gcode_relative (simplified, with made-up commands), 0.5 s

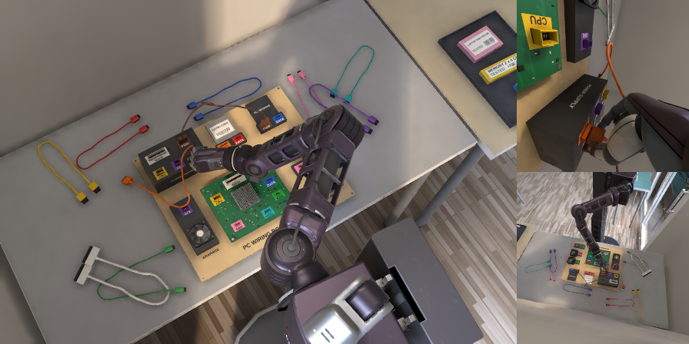R 89 -592 97, 12 -85 -52, 99 11 4, 11, tips 14 23 104, 14 56 105, 6 38 53, -8 36 47, -18 35 43. Base. Camera 294 87 1583, -20 -35 -92, -90 43 3

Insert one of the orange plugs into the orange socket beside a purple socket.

G91 G1 X-0.3 Y-0.2 Z-1.0 A0.0 B0.0 C0.0 S0.0
